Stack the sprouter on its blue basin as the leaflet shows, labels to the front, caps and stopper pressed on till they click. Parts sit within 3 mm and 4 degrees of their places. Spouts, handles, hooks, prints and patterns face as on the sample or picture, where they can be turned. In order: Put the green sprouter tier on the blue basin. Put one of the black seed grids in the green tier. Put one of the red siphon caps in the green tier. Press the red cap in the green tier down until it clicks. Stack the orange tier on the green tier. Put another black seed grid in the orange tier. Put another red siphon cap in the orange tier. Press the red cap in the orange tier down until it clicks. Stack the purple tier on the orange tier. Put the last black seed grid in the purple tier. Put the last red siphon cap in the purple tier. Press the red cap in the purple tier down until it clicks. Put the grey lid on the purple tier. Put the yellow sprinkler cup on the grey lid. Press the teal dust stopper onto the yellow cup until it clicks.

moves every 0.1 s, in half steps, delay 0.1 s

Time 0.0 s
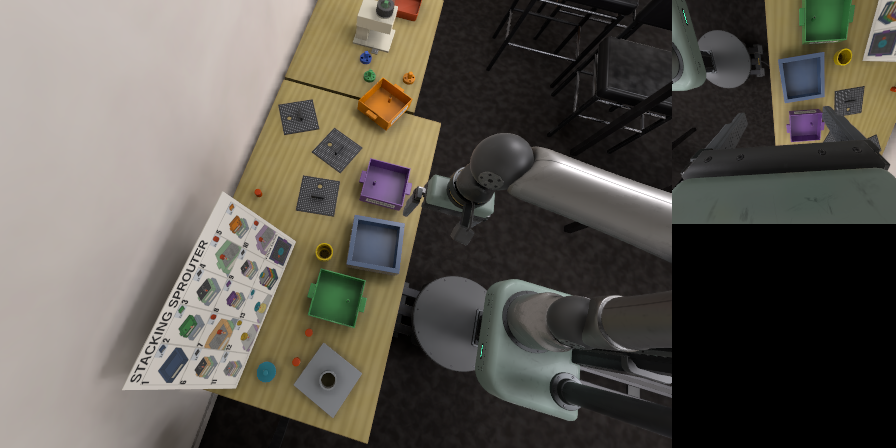C573 R559655294494600496403495523110e638586247

hold
R492506496
R483514490500502500500
R463528477496508501500
R442544466494512502500
R431554457491520502500
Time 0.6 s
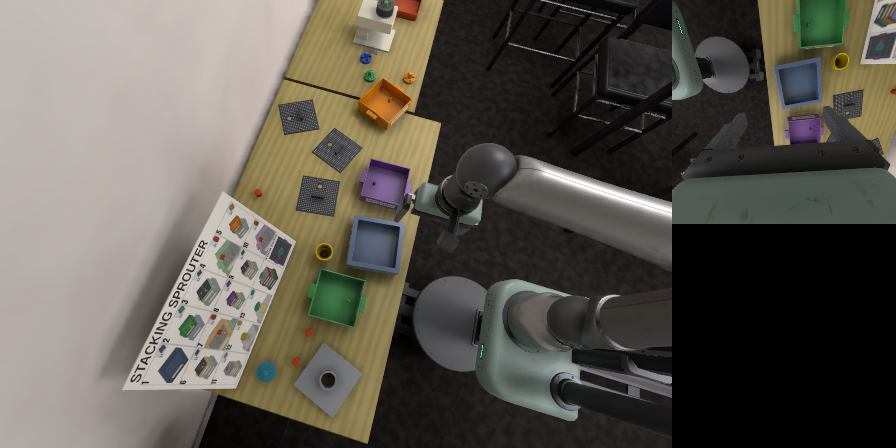C573 R553660290493600494404495527110e635586248

R429556448488528504460
R435552449486530505460
R442546451485532506460
R448542454486532508460
R455538456487532509500
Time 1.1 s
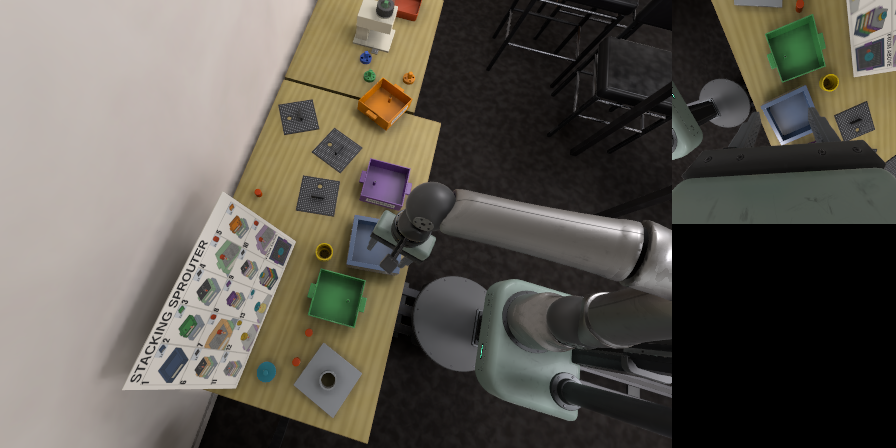C573 R535674277487598485415497553052e623589251

R459534461487532509500
R463532463488532511500
R465530463488532511500
R467530465488532511500
R468528467489532513500
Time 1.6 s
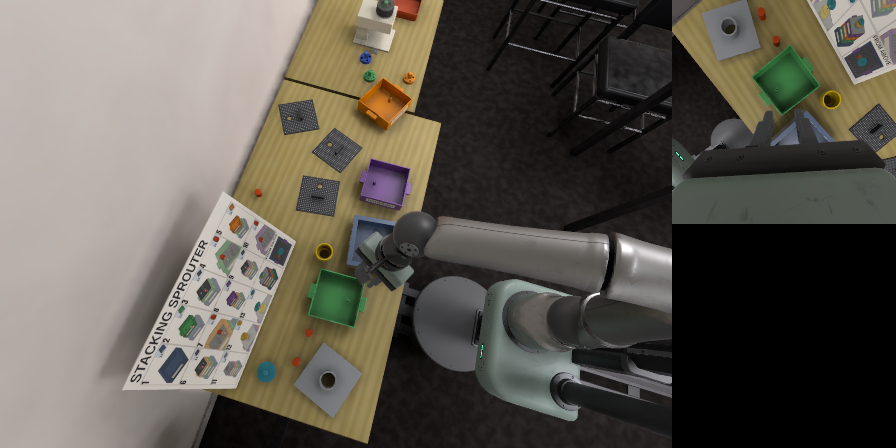C573 R524683266472594480436497577031e619590251

R469526465491532514500
R471526467491532514500
R473526470491532514500
R473524470493532515500
R474524472496532515500
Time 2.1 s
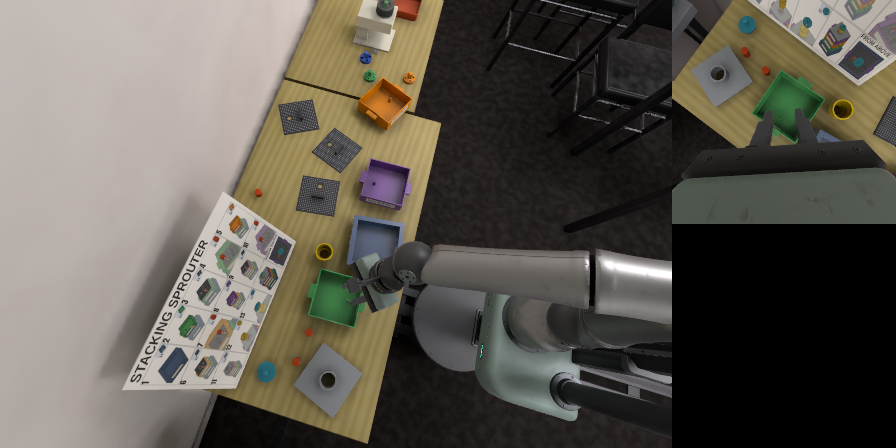C573 R516691257455587483463499593031e617590249

R477524472496532515500
R478524474495532516500
R478524474496532515500
R479526475498530514500
R481524474499530516500
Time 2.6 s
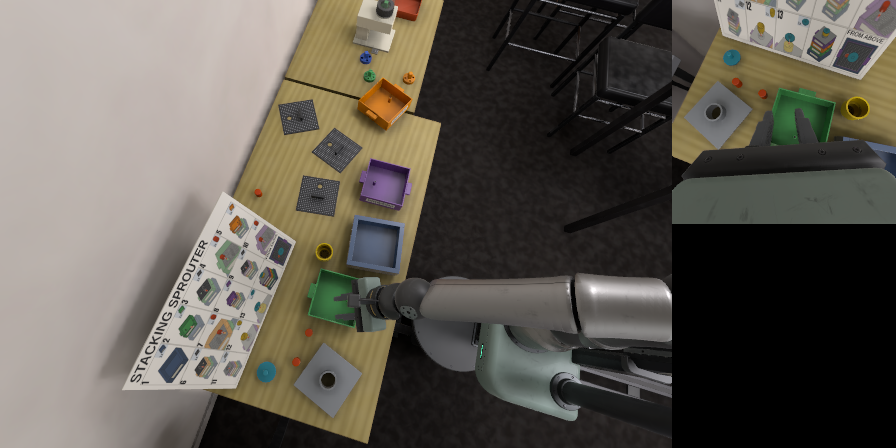C573 R510698249439579497493499600031e614591246

R483526477500532517500
R483528477502530516500
R486528481501528514500
R488526484501522512500
R496522491500514507500
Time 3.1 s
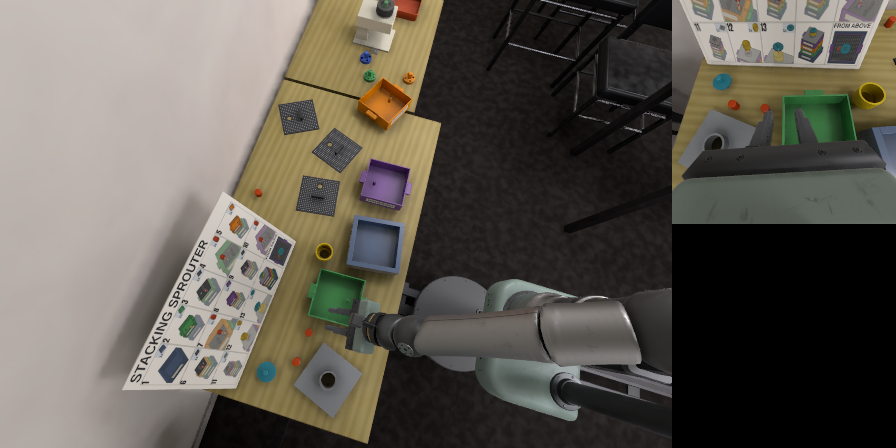C573 R505705243430570515521500598031e605595241

R498514494
R499506498501502502500
hold
hold
R500502500
R498510501
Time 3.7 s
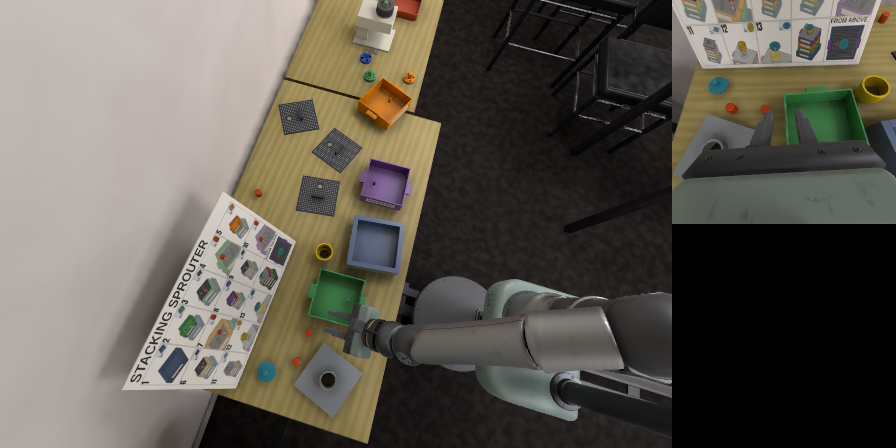C573 R505708243429568519526500597031e601597240

R500522503
R501536502
R501546502
R498546501
R500536500
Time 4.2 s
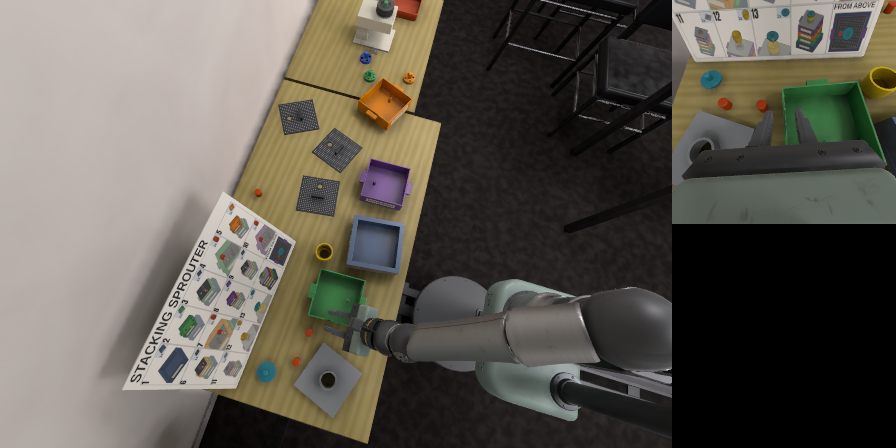C573 R505716243429568519526500597031e595600242

R500522500500502500500
R500510500
hold
hold
R502500499500500500469
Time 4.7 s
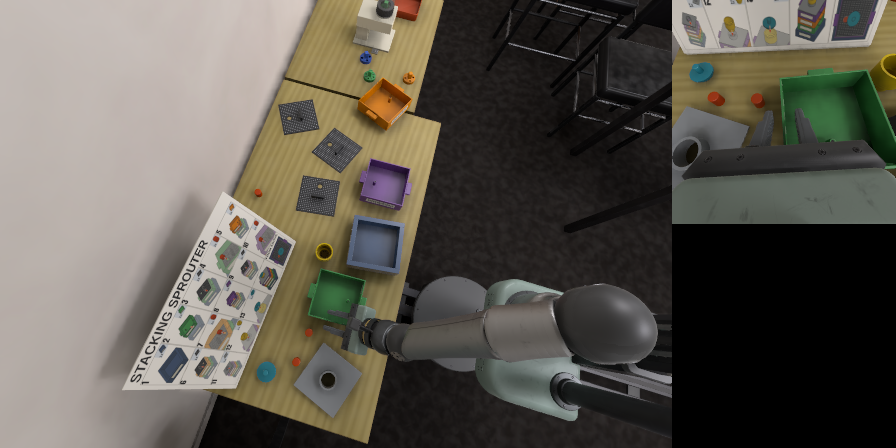C573 R505721243429568520527500596031e591603243

hold
R500500500
hold
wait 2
R500490500
R500474500
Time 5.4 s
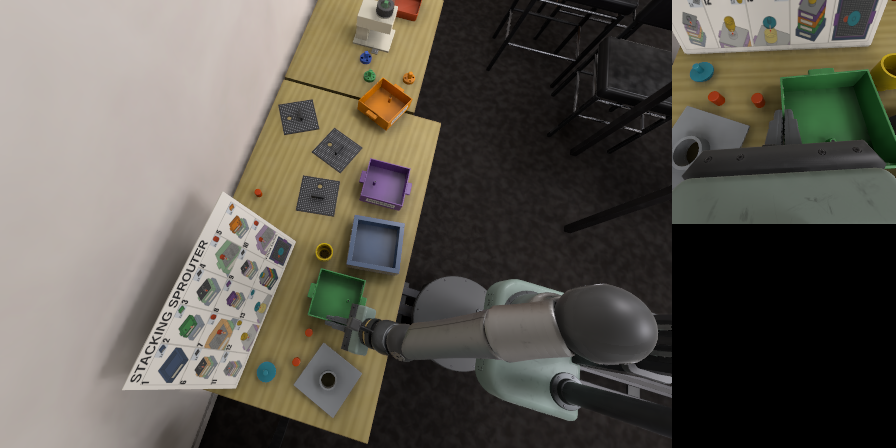C573 R505721243429568519527500596003e591603243

R500452500
R501434502
R505420514502508499500
R509416528502520499500
R511434539501528502500
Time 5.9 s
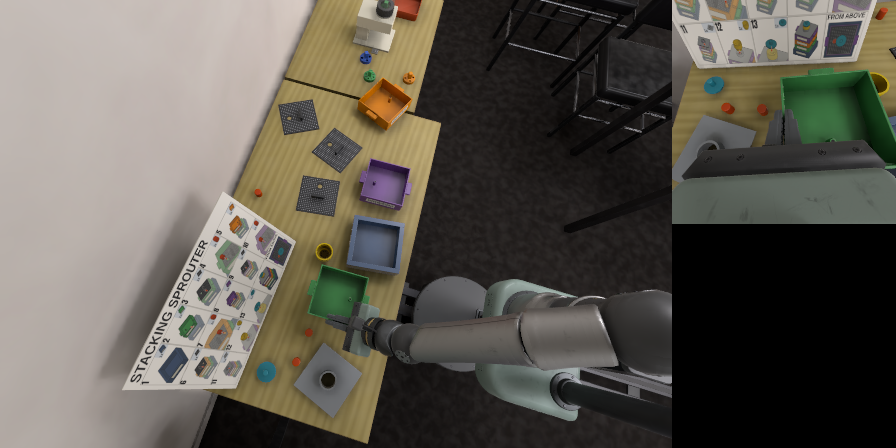C573 R505707245430568521529500596003e602596240

R514456547501534502500
R517472550502538499500
R520480550502538499500
R520488550500536500500
R520490550500536500500
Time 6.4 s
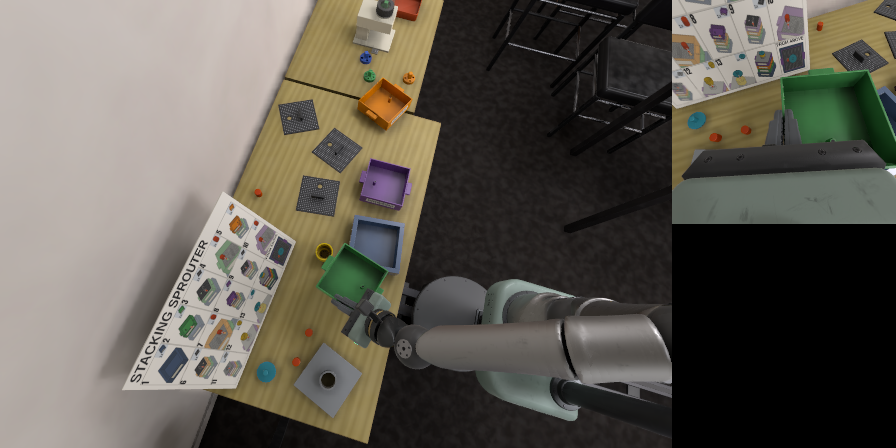C573 R509695257440568542558500582003e610593237

R520492550502538499500
R518496549502538499500
R518498549501536502500
R520498550501536502500
R521500549502536499500
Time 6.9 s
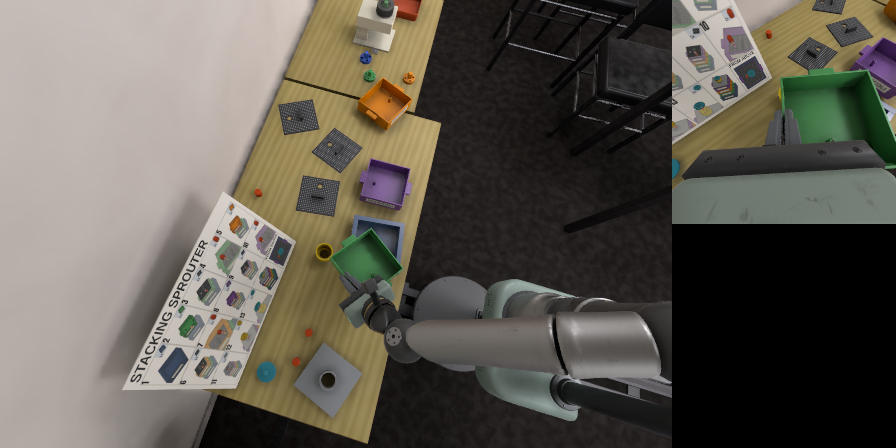C573 R515693270459568560583500556003e607594238

R520502547502536499500
R520504545500536500500
R520506545500538500500
R522508546502538499500
R522510546502536499500
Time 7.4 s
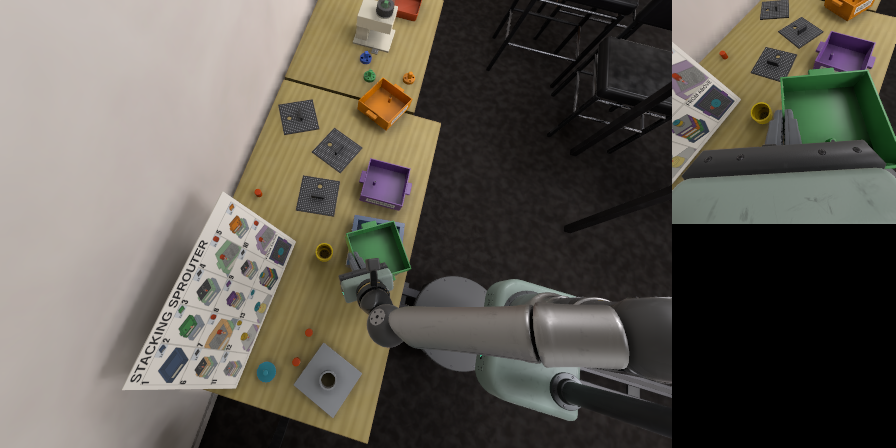C573 R520694284482568571597501524003e601597239

R520512545502536499500
R519516543502536499500
R518522539500532500500
R518526534500526500500
R510524520500516497500
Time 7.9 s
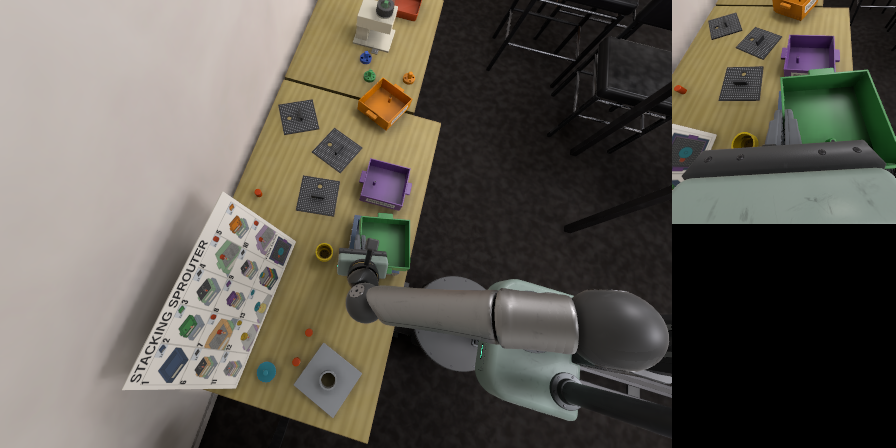C573 R526699296507568573599500490003e592603242

R502520506499506498500
R500510500500502500500
R503504500
hold
hold
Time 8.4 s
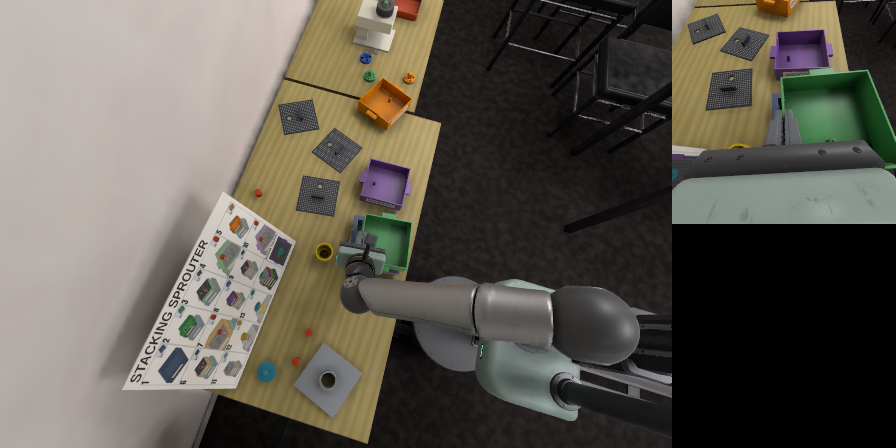C573 R528703298513568572598500482003e588605243

hold
R494504502
R491508504
R486514508500498497500
R484518512e479516498
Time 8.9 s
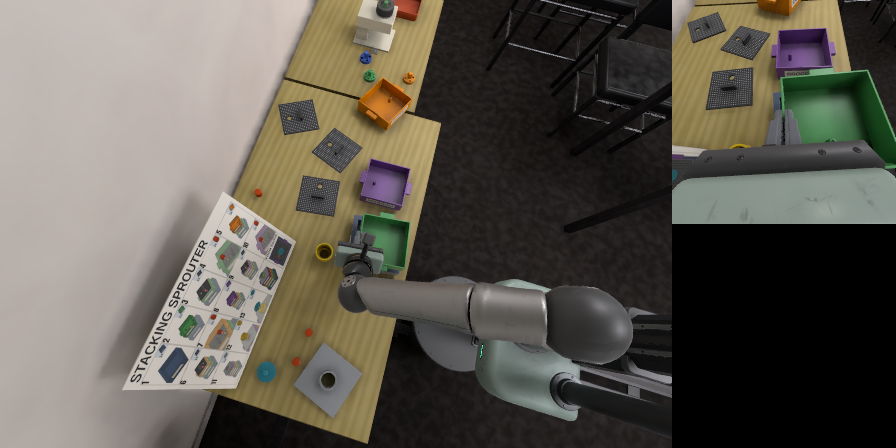C573 R526705299513568572598500482003e587606243

R489522508e482516496
R497518502
R502514499
R502508499
R500504500
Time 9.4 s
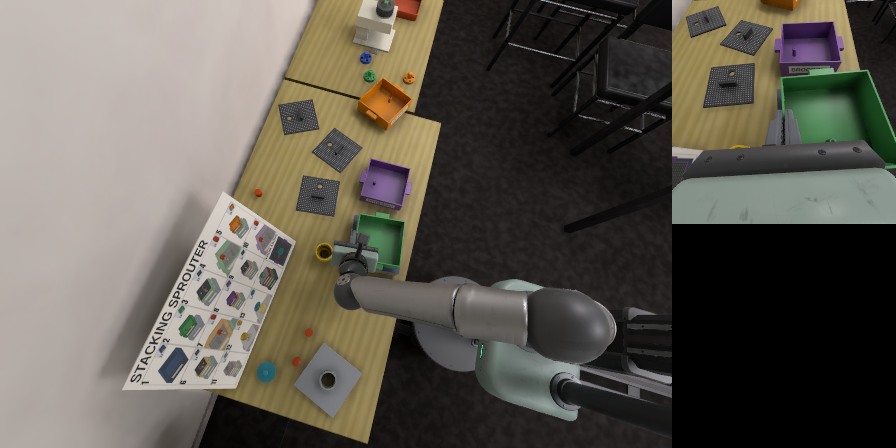C573 R524710301513568572598499483003e583610243

hold
hold
R500502500500500500517
hold
hold
hold
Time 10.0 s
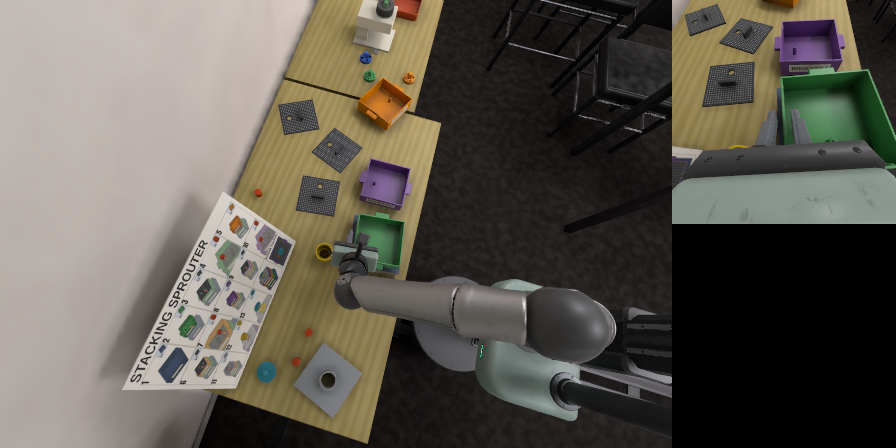C573 R524710301513568572598499483020e582610243

R500494500
R500486500
R500472503500498500500
R499454506
R496452525500490500500
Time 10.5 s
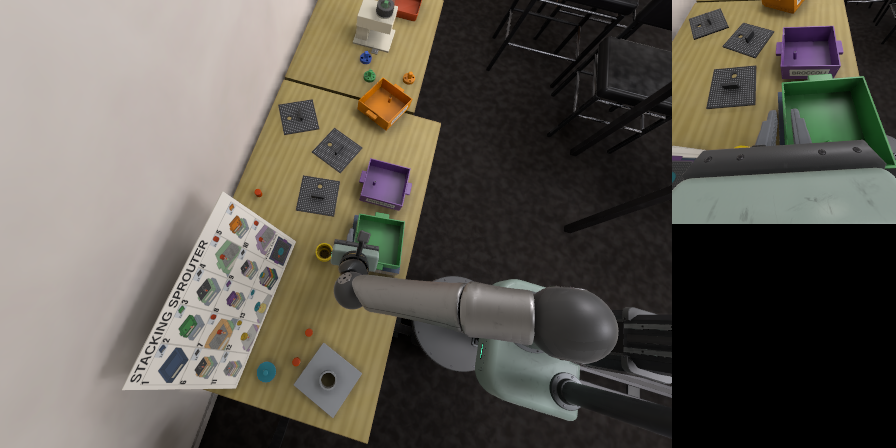C573 R524706301513568572599499484020e584609243

R491462559500478500500
R487478584500470500500
R486490589500466500500
R486500589500464500500
R486504589498464501500
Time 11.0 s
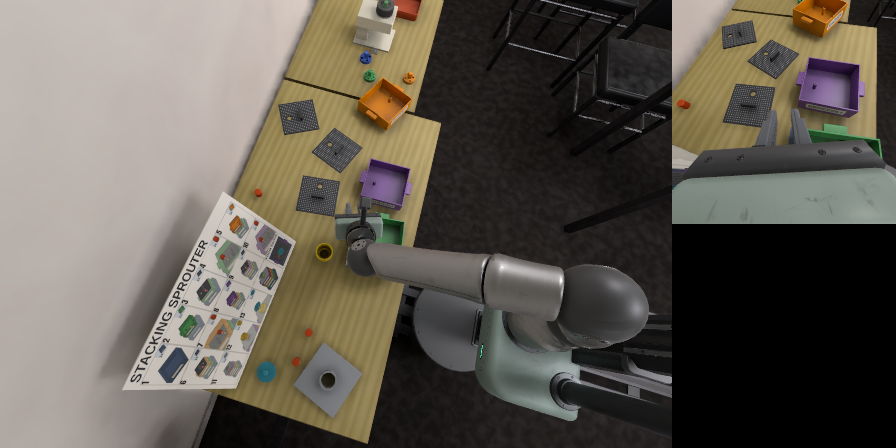C573 R521698320495568573600499508020e591604249

R486508589498464501540
R488510588501464502500
R487514587501464502500
R487516587500464500500
R485520588500466500500
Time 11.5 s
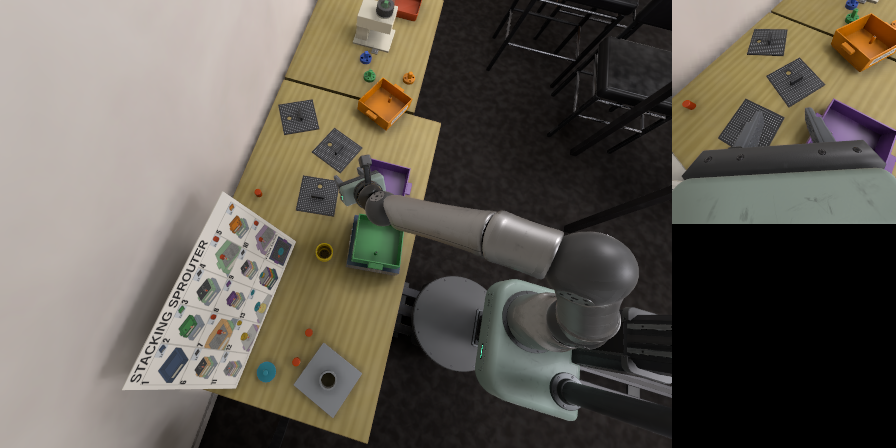C573 R518701344471568567591499541060e592605261

R487522587498466501500
R488522581498466501500
R489522570500472503500
R488524558501476502500e523528582
R488530558500476500500e553536615
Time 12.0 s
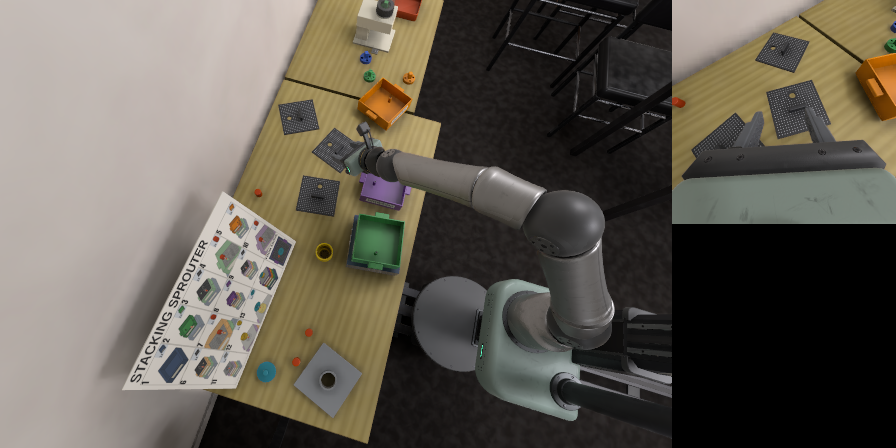C573 R514708365452568555575500566060e592612279

R493536568498474501500e572552635
R492532553498478501500e565554611
R497522530e533536558
R498514507501496502500e506516518
R498510501e498506504
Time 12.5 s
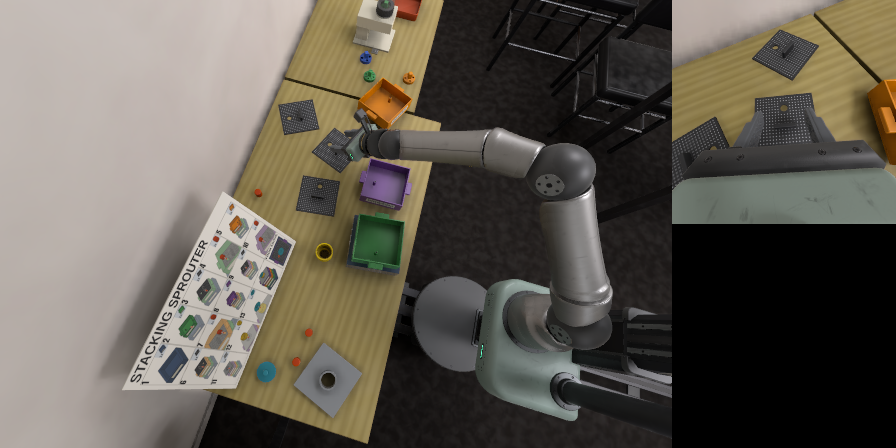C573 R513715377444569546563500577060e606623306

Re497502500
Re499500498
Re500500500
Re500500500
Re500500500
Re500500500
Re500500500
R500506500
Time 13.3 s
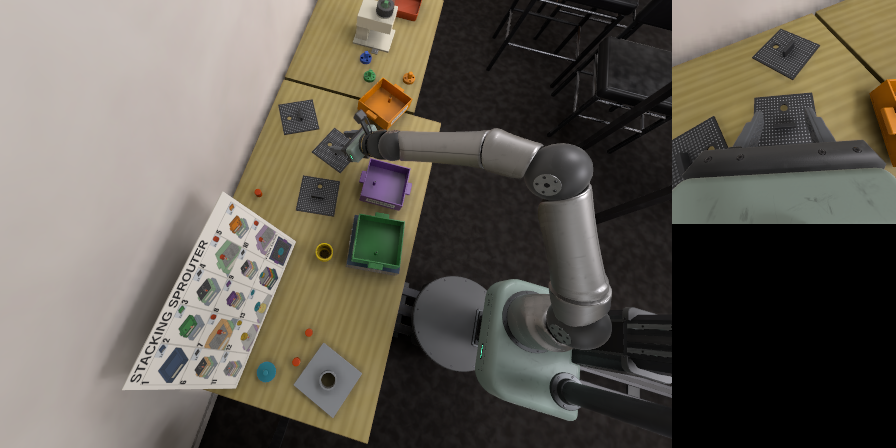C573 R513716378443568546563500578060e606624307

R500520497500498500500
R499536496e438506459
R500542497e422512448
R497532500e443514463
R500516503e474510485
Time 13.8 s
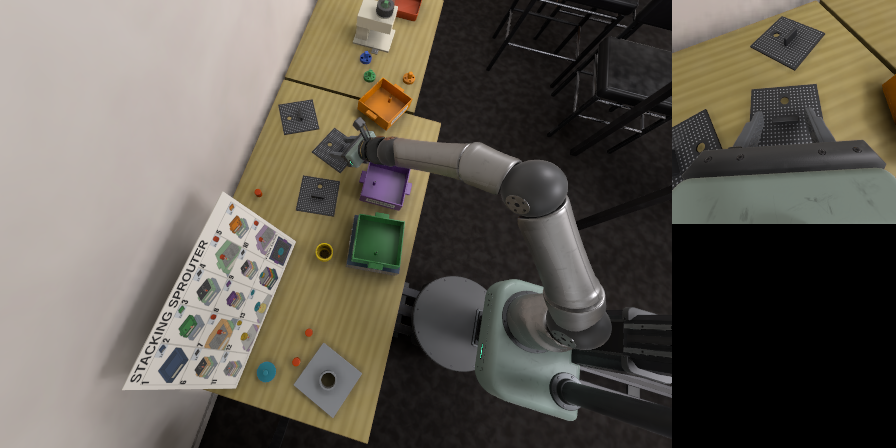C573 R513724377443568545562500578060e594625299

R501506502e492504496
Re497502500
hold
R500502500
R500502500500500500460
R500500500500500500460
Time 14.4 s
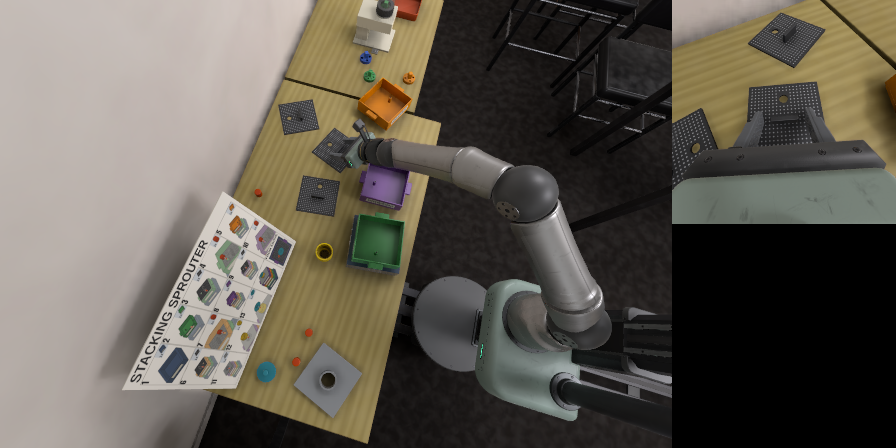C573 R513725377443568546562500578060e591627297

R500500500500500500460
R500500500500500500490
R500500500500500500490
R500500500500500500490
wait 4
R500490500
R502480499
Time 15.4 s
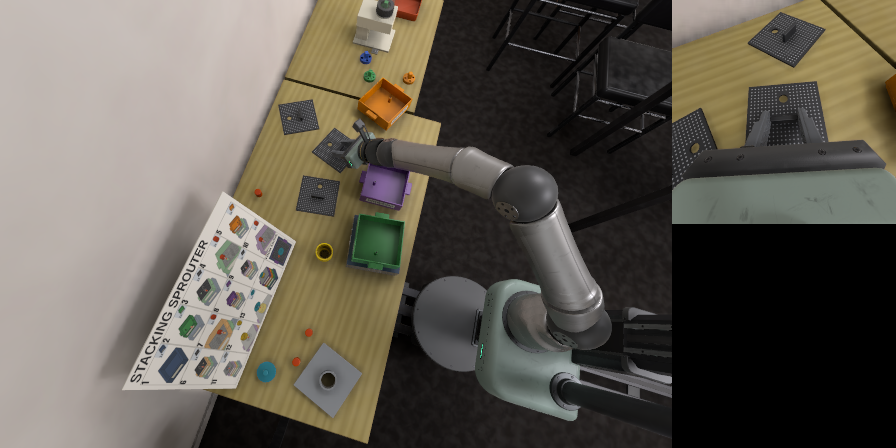C573 R513725377443568546562500578039e591627297

R502464496500498500500e539480516
R501452494500496500500e539474509
R503444488500490500500e522468486
R505448466500476500500e519462476
R510452453500466500500e529460481
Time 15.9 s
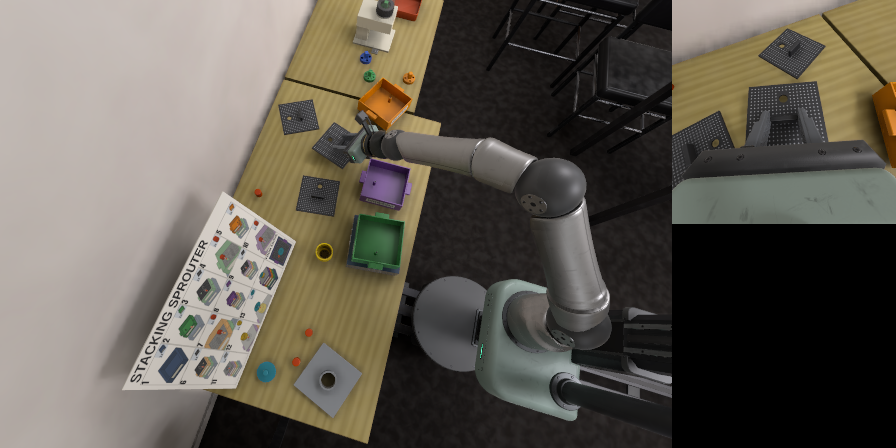C573 R513714374440568542557500582039e598621298

R515460449500462500500
R512468446500460500500
R512474446498460501500
R512476446497462500500
R514480448499462498500
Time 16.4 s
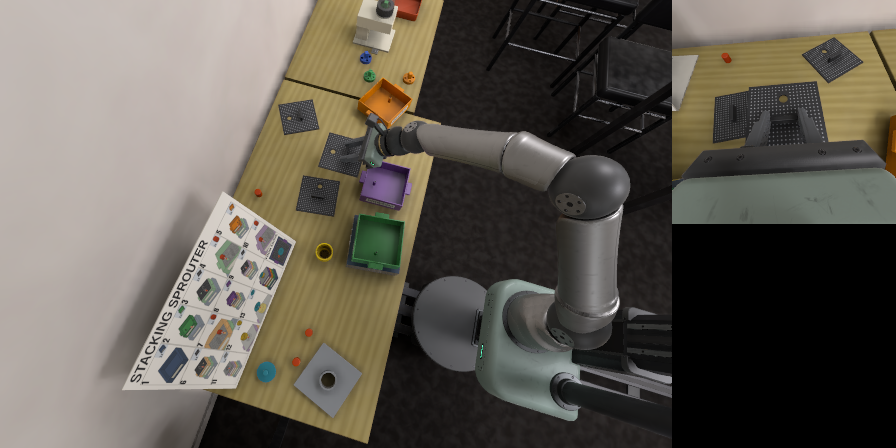C573 R517704360429568518524500597039e606612294

R514482448500460500500
R515482447500462500500
R515482447500462500500
R515484447498462501500
R516488448498462501500
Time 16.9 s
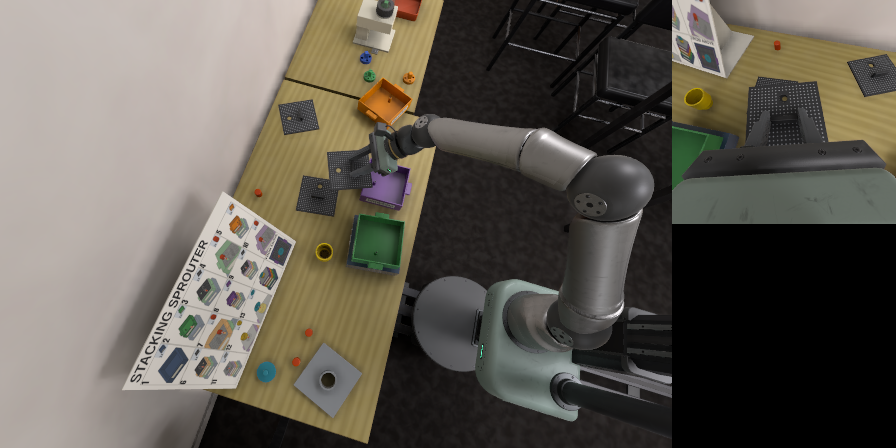C573 R521699345428568491488500599039e611608292

R516488448500460500500
R515488447500460500500
R516490448500462500500
R518490447500462500500
R519490449500462500500
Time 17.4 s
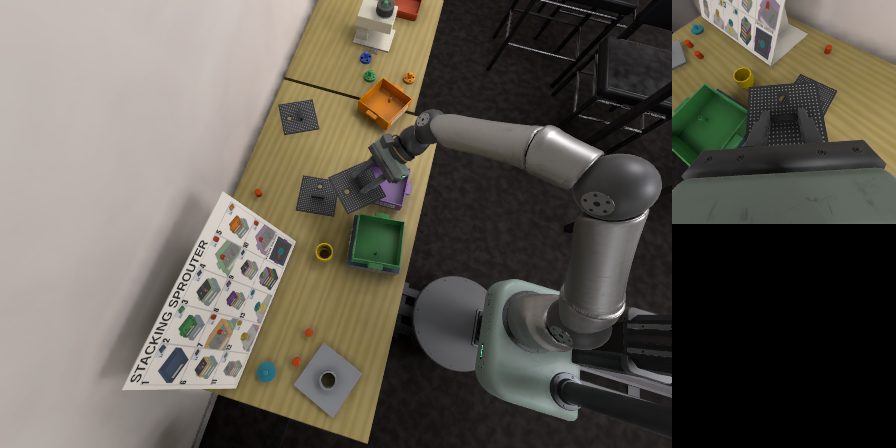C573 R526696330436568466452500588039e612607292

R519490449500462500500
R519492449497462500500
R519494449497462500500
R520496450500462500500
R521496447500462500500
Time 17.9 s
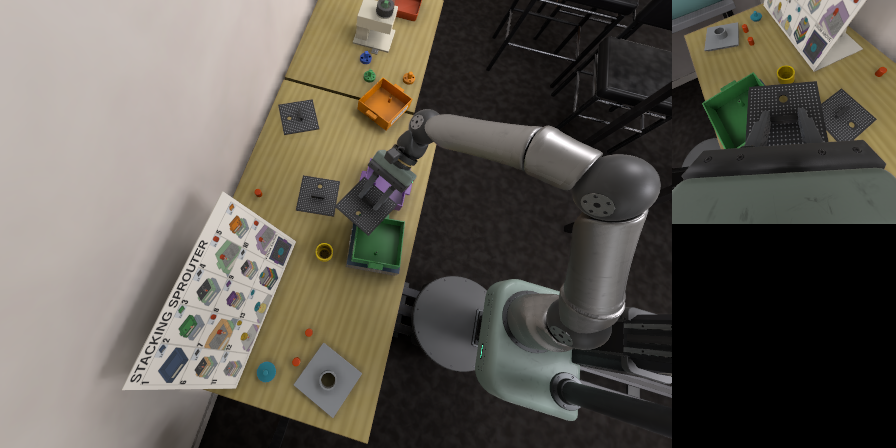C573 R531693316452568444424500565039e612607292

R520498450500462500500
R522502452500462500500
R522504452500462500500
R520508453500462500500
R518516457499466498500
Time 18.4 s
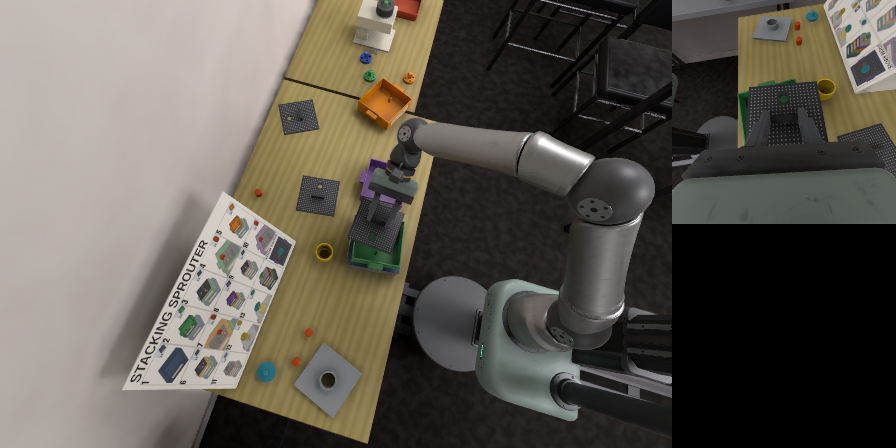C573 R537694302475568431406500533039e610607290

R515520467499474498500
R509522481500486500500
R504518495
R500510500
R500504500
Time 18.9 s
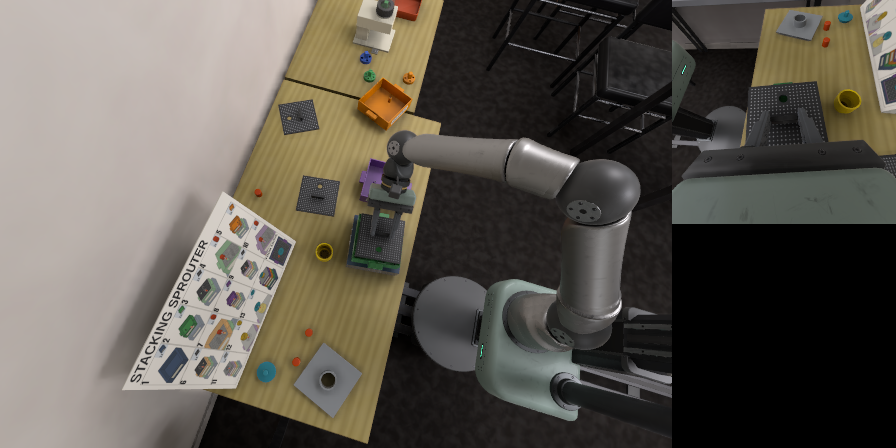C573 R540699296487568428402500518039e606609291

hold
hold
R500506500
R500514500
R500524500
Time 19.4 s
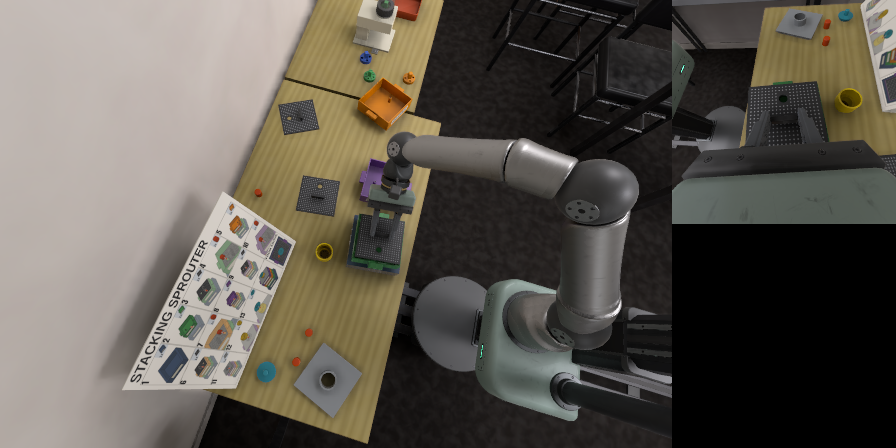C573 R540700296487568428402500518039e606610291

R500530500
R500532500
R501532502
R501528502
R500524500
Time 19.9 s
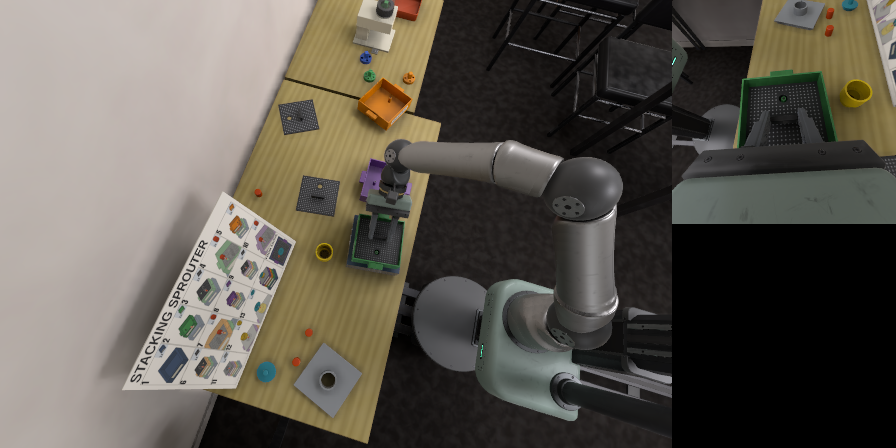C573 R540709296487568428402500518039e604613294

R500516500
R500510500
R500506500
hold
hold
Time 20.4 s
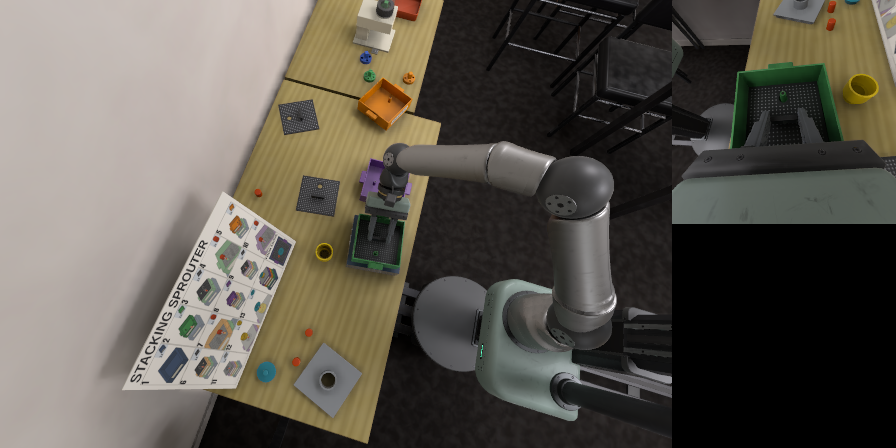C573 R540712296487568428402500518039e603615295

R500500500500500500513
hold
hold
hold
hold
R500492500
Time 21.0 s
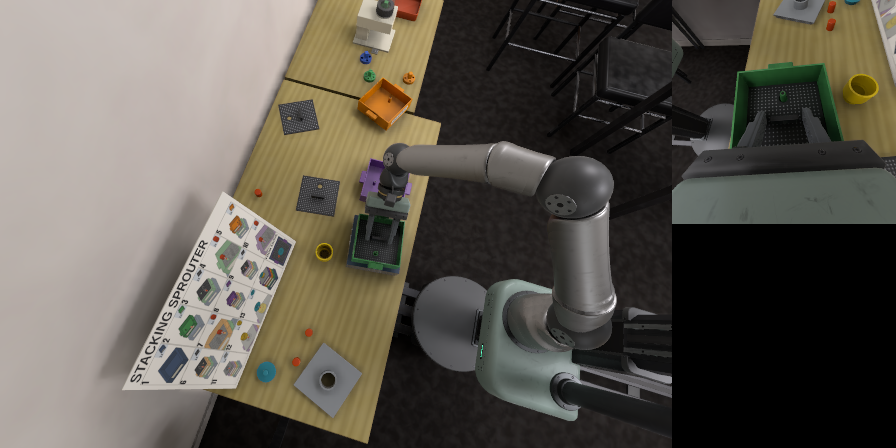C573 R540712296487568428402500518052e603615295

R500478500
R499456498
R492440496501504502500
R467442479500516500500
R443456463500528500500
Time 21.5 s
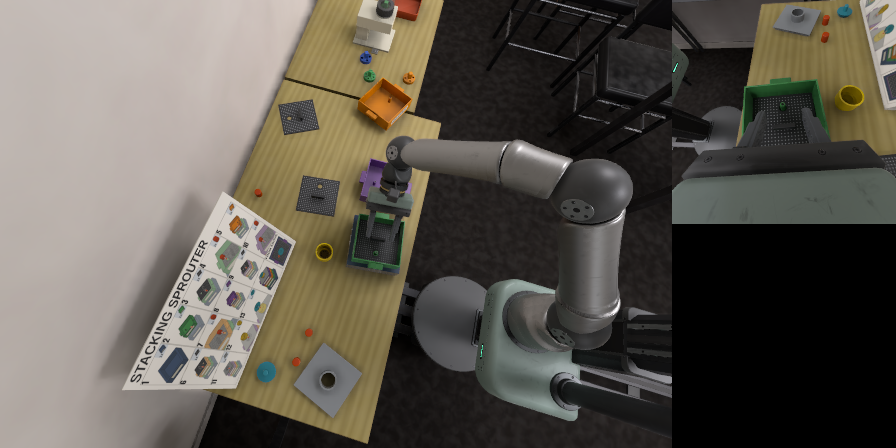C573 R538701295484568429402499521052e605611292

R432474451502534499500
R431486447502536499500
R430496442500538500500
R432500441501538502488
R434502437503538500500
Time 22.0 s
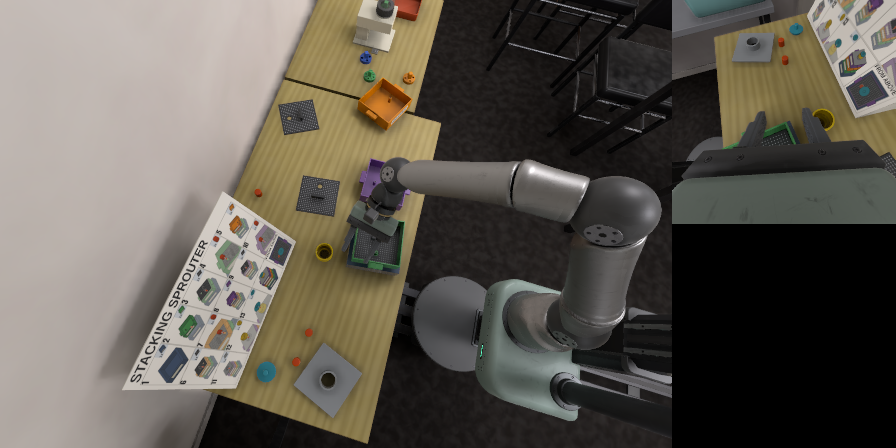C573 R519696281462569438415500552047e606604281

R437504435502538499500
R440508432502538499500
R443510430502538499500
R445512426502538499500e492494469
R447512422500538500500e487498469
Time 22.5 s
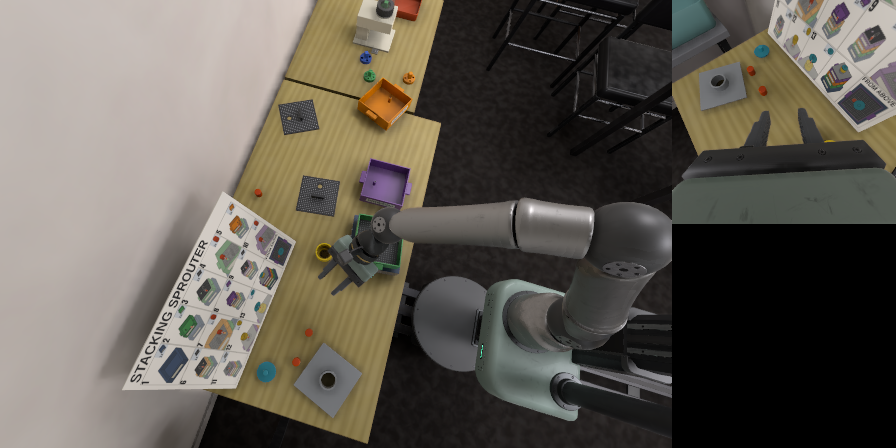C573 R502698262444570456439500579040e603600270

R451514420500538500500
R455516419502536499500
R467516435502530499500
R478518449502522499500e480514510
R482516456502520499500e478526548
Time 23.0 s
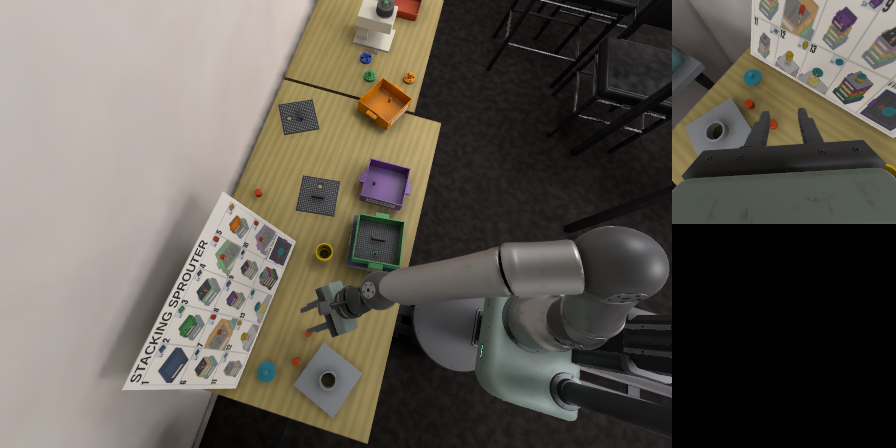C573 R491703242434571477467500594040e598601262

R478514454500522500500e474534552
R474516437501528502500e455536513
R471530417500532500500e439538475
R474540417500530500500e434542461
R483544436500526500500e440542462
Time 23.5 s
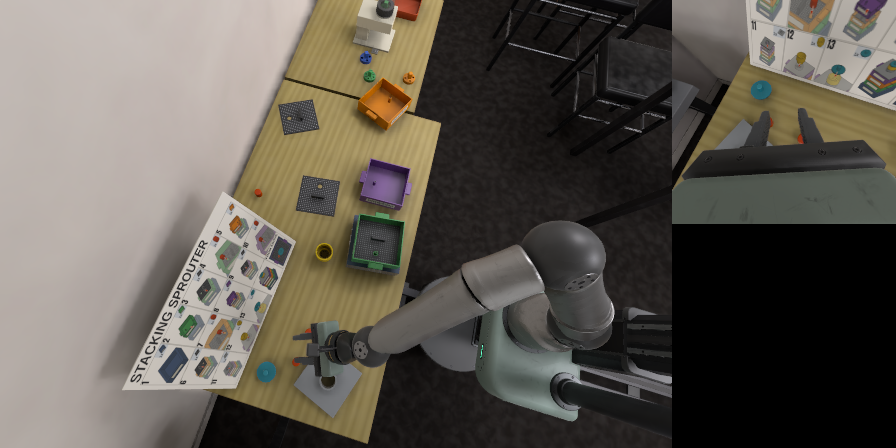C573 R484709224431572494492500600040e587610266

R492534462500516500500e461530474
R498522484500506500500e480518490
R500512497500502500500
hold
hold
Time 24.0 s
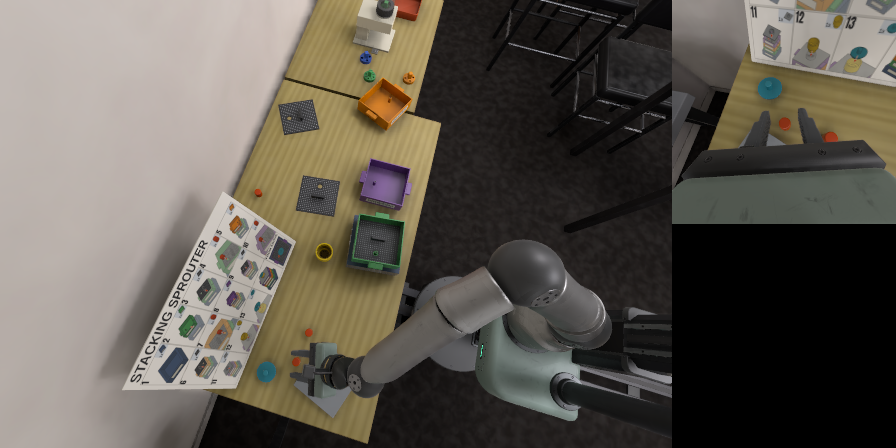C573 R483716217431572501502501600040e578617261

R500502500
R499514498
R499528498
R500538500
R500540500
R500530500
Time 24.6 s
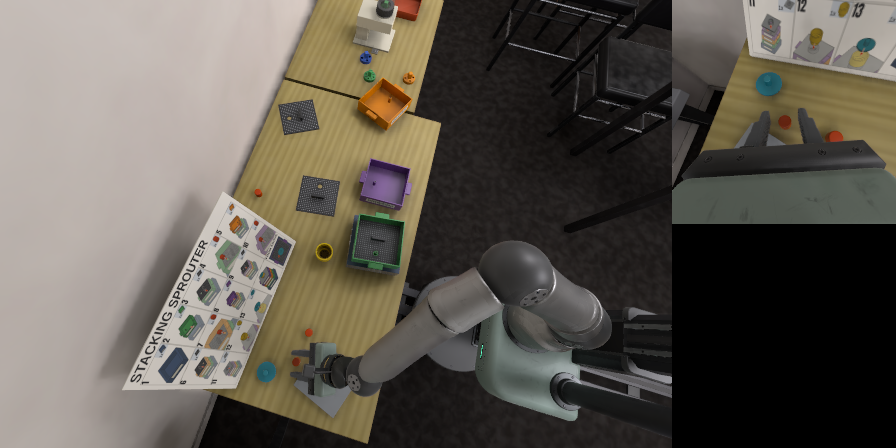C573 R483722217431572501502500600040e575620261

R500514500
R500504500
R500502500
R500500500500500500460
hold
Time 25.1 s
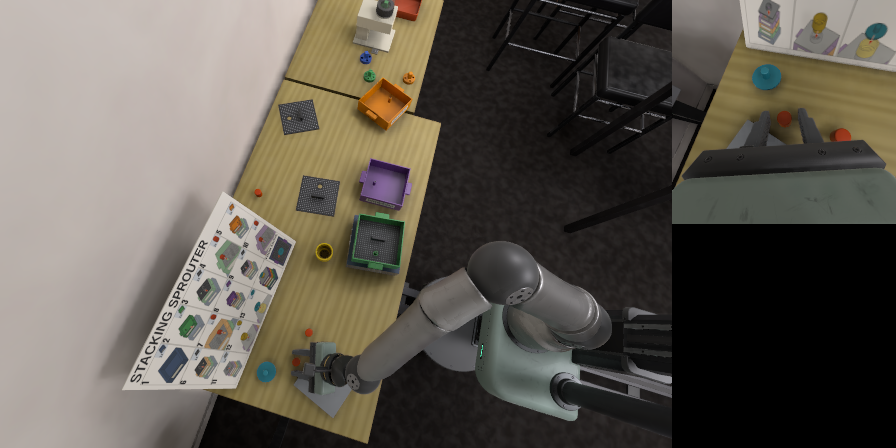C573 R483726216431572501502500600040e573623262

hold
hold
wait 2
R500492500
R501480504
R506462518500498500500
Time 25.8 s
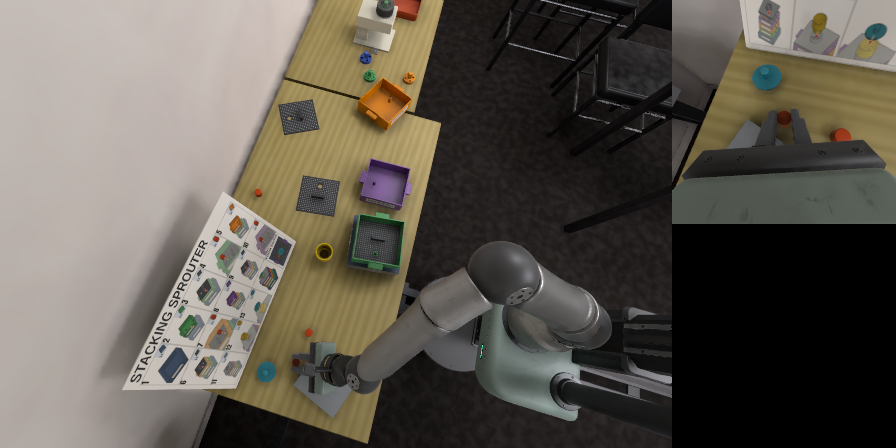C573 R483725216431572501502500600020e573623262

R512450533500494500500
R520446555500490500500
R529452573500488500500
R536456583500486500500
R539462583500486500500
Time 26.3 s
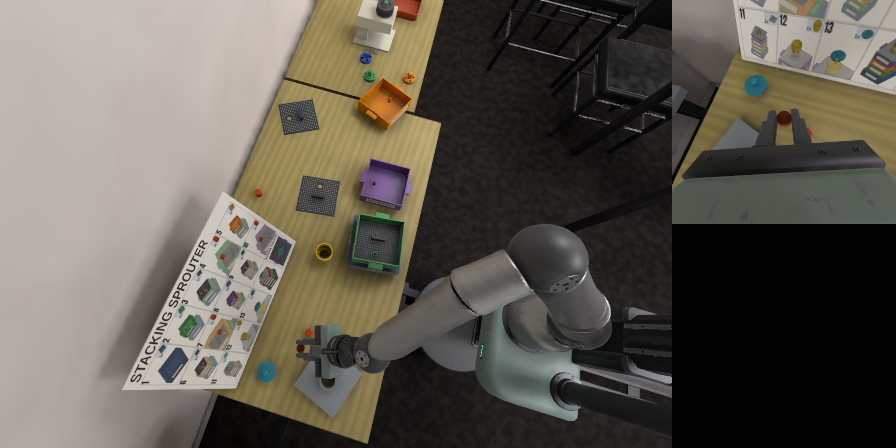C573 R487713228430572497495500600020e586611267

R543466582500486500500
R546470583499488498500
R551472582499488498500
R554474580500488500500
R557474577500490500500
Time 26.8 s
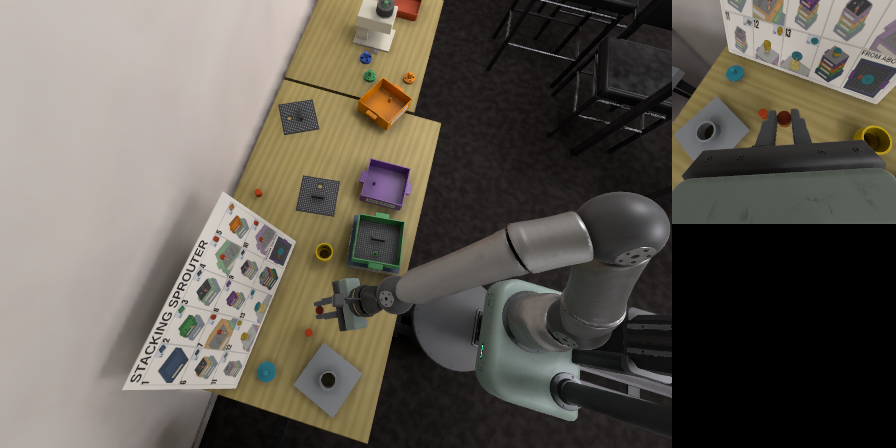C573 R500703251432572488483501598020e606601275

R560476575500492500500
R563480573500492500500
R568484572500492500500
R571486567500492500500
R575490564500494500500e561486492
